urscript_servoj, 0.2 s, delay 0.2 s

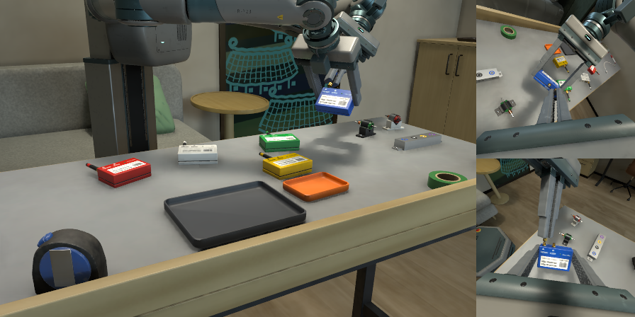R joints 89 42 -91 61 128 -73 110, 760 -254 910, 6 65 -76, 99 -11 -1, 79. L joints 81 -2 -67 45 108 -70 173, 735 -214 941, -10 -76 -65, -69 -41 59, 7. Torso joints 607. Camera 992 -1201 1095, -43 84 -34, 89 46 0
servoj([1.5600, 0.7324, -1.5854, 1.0728, 2.2404, -1.2701, 1.9136]) # right
rq_move(98) # right
servoj([1.4160, -0.0426, -1.1711, 0.7832, 1.8847, -1.2295, 3.0152]) # left
rq_move(242) # left
set_torso([0.607])

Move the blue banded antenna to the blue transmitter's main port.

rq_move(125) # right
servoj([1.4141, -0.0512, -1.1717, 0.7732, 1.8822, -1.2263, 3.0119]) # left
rq_move(255) # left
